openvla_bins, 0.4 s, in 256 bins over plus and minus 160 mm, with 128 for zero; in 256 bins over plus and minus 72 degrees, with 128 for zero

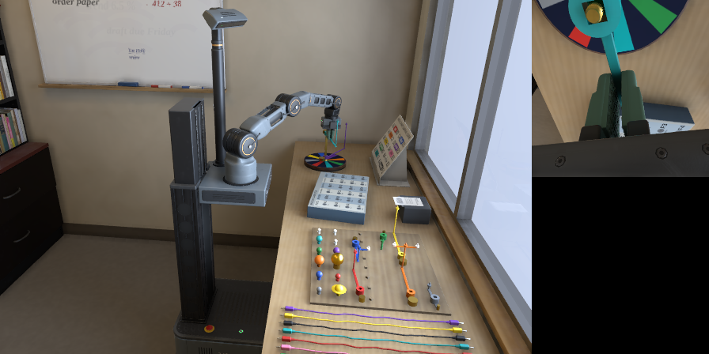R 340 -215 2260, -1 92 40, 100 -3 9, 7. Base. Camera 896, 1 -92 -40

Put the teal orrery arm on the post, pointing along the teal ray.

128 146 136 128 128 128 0 128 128 128
